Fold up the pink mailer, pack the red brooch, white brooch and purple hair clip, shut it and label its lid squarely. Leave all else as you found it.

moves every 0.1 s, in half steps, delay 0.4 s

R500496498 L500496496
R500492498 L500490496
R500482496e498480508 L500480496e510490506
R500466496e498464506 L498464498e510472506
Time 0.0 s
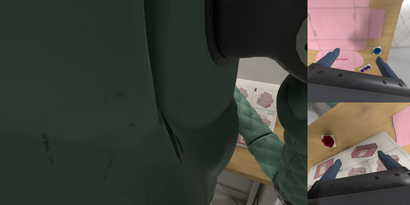C527 R560616450500600500422500563110e598607339 L441596536500600500422500563110e352548445

R500450496e498452510 L498448496e510460506
R500444496e498454512 L498442494e508462506
R500448498e498454512 L500446496e510464506
R500452498e498452512 L500450498e510462508
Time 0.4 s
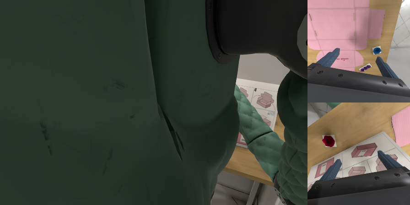C527 R560614450500600500422500563110e598606339 L441593536500600500422500563110e352547446

R500454498e498454510 L500454498e510462506
R502454498e498454510 L498454496e510464506
R500454498e496454508 L498454496e510466504
R500458496e496454508 L500456496e510466504
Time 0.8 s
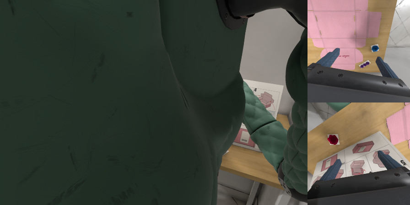C527 R560603450500600500422500563110e599597339 L441583536500600500422500563110e352537446

R500464496e496454506 L500464496e512466504
R500480496e498468504 L500478496e510480504
hold
hold
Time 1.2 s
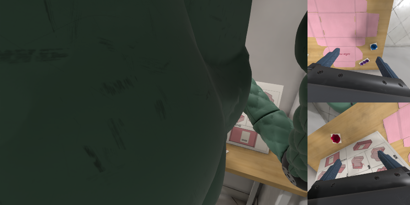C527 R560594451500600500422500563110e598588339 L441574536500600500422500563110e352529446

hold
hold
hold
B500501501
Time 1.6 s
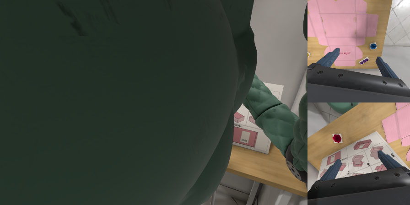C527 R560591450500600500422500563110e598582338 L441571535500600500422500563110e352523445

B500505502
R500496498 L498496496 B500510503
B499515504
B499519507
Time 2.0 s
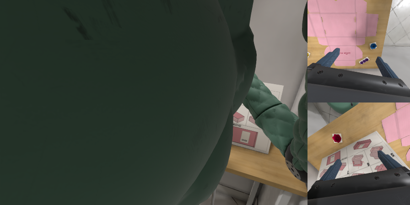C527 R560591450500600500422500563110e598582339 L441571536500600500422500563110e352523445

B499524509
B499528510
B499532511
B498535512
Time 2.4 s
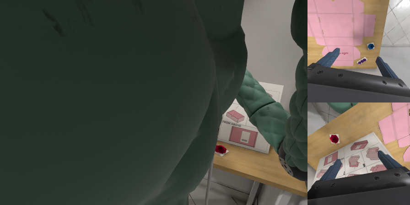C527 R555591454500600500421500562110e595582342 L435570538500600500422500562110e348523446

B498539513
B498541514
B498544516
B498545516
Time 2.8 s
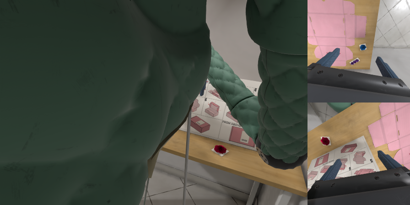C527 R541591463500600500420500560110e585582352 L419571543500600500420500560110e336523449

B498546516
B498548516
B498548517
B498547516
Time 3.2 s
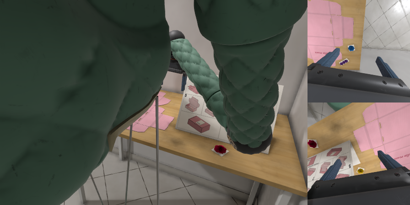C527 R521591476500600500417500556110e570582366 L395571551500600500417500556110e316523453

B498548517
B498547516
B498544516
B498542514
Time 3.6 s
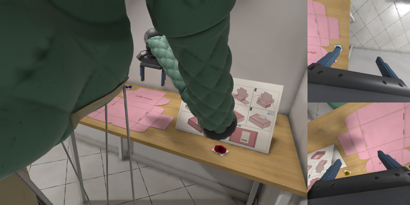C527 R497591489500600500415500552110e552582381 L368571558500600500415500552110e294523457

B498540514
B498537513
B498533512
B499530510
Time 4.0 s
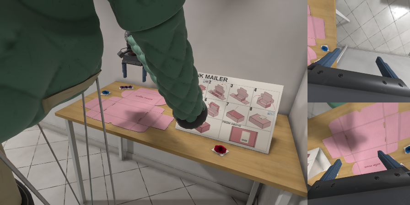C527 R474591500500600500412500548110e533582395 L341571563500600500412500548110e272523459

B499525509
B499521507
B499517506
B500512504
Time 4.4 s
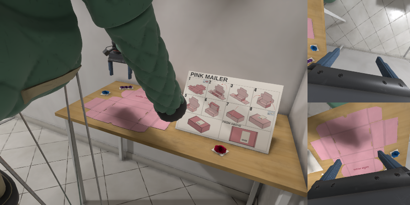C527 R455591508500600500411500545110e517582406 L320571567500600500411500545110e254523460

B500507503
hold
hold
hold
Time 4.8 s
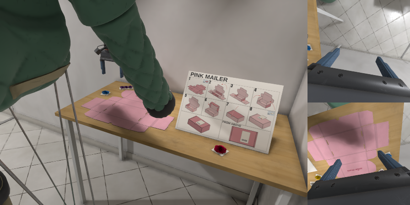C527 R444591513500600500410500543110e508582412 L309571568500600500410500543110e244523460

hold
hold
hold
E489500
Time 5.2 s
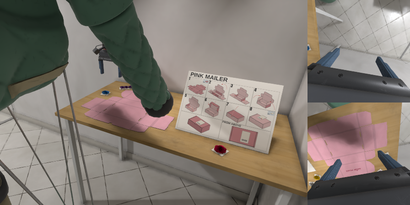C527 R443591513500600500410500543110e506582413 L307570568500600500410500543110e241523460

E464501
E430503
E397504
E372505
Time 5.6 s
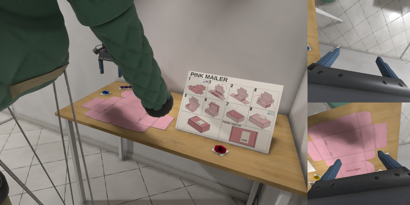C527 R443591513500600500410500543110e506582414 L307571569500600500410500543110e241523460

E361505
E366505
E387505
E422503
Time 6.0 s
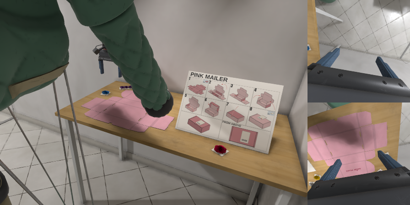C527 R443591513500600500410500543110e506582413 L307570569500600500410500543110e241523460

hold
hold
hold
hold
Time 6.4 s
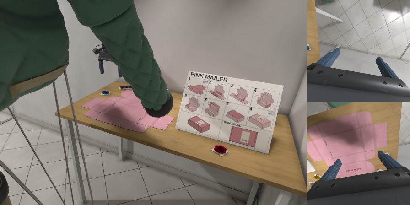C527 R443591513500600500410500543110e506582413 L307571569500600500410500543110e241523460

hold
hold
hold
R538518494501498502496e557474502 L540514487500502500500
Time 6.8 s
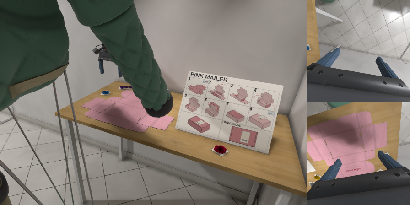C527 R443591513500600500410500543110e506582413 L307571569500600500410500543110e241523460

R577538492501496502493e616446494 L580532479500502500496
R601550490501494502500e636432486 L602542475500502500500
R597552488501494502497e599452477 L601542478500502500494
R596554487501494502500e569476465 L599548477500504497500
R587552489500494503496e545492460 L593546479500504497500
R590552489501494502500e540492460 L593548477
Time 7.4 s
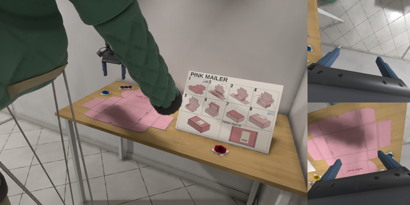C527 R450595513500600500409500542103e518577412 L315574567500600500410500544110e245527462

R590554489501496502496e537492459 L596548477500502500496
R591552488501496502500 L597546479500504500500
R594554488501494502497 L600548479
R593552489501494502500 L598546480500502497500
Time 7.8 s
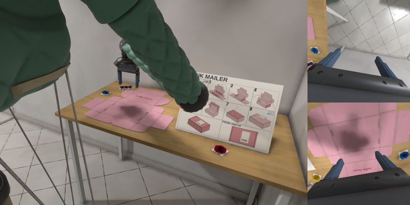C527 R469606511499600501407499538096e535571404 L335584563501600500411501546104e254539466

R594552488501494502496 L597548479500504497497
R590552489501494502500 L595546480
R580550489503496500500 L594546478
R550532492503498500500 L597544479499502498500
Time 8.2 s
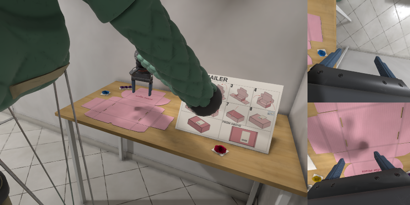C527 R488618510497600501406497534089e543569395 L355594560501600499412501548100e266551470

R519512495 L599546477499504498496
L599544477
L596544477502504499500
L599538477
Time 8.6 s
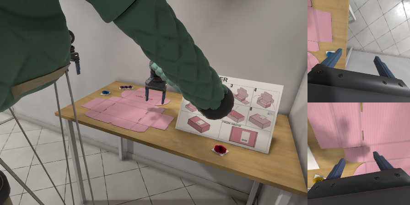C527 R506629508496600501405496531085e549567387 L375605556502600499413502549097e280561472

L602538475500502497496
L599536474500502497500
L599536472500504500500
L601534470500504500500
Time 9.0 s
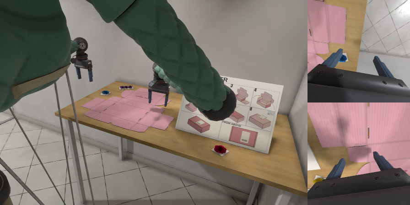C527 R509631508496600502405496530085e550567386 L395615552502600499414503551093e295570474

L599530472502502499496
L598530467500502497500
L593530467
L557516479500502500500
